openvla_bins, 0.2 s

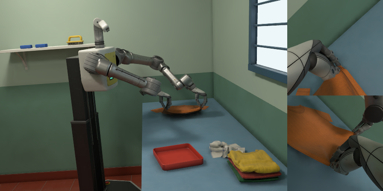R 169 94 2181, 7 97 23, 96 -13 25, 0, tips 18 47 132, 24 59 135, 7 58 134, -11 55 131. L 444 78 2176, 7 97 22, -99 3 17, 0, tips 18 -46 132, 25 -60 135, 6 -59 135, -11 -56 131. Base. Camera 1482, -7 -97 -22

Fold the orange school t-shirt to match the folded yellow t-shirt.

128 125 122 127 127 128 0 128 128 128 128 128 128 127 127 128 128 128 128 128 125 122 128 129 128 0 128 128 128 128 128 128 128 128 128 128 128 128 128 128 128
